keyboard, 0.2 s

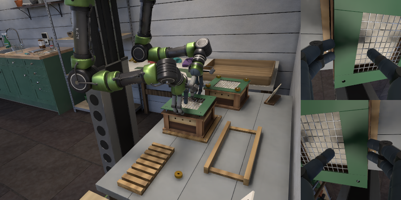R 99 429 869, 12 97 22, -50 25 -83, 53, tips 0 -36 146, 12 34 147, -12 34 147. L 177 428 998, -15 96 -22, -48 -27 -83, 52, tips 0 36 146, 12 -33 146, -12 -33 146. Base. Camera 565, -4 40 91, 99 10 0

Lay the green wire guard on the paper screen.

R> a1 f3 w1 x15 index 0 1 -1 L> f3 w1 x15 middle 0 -1 1
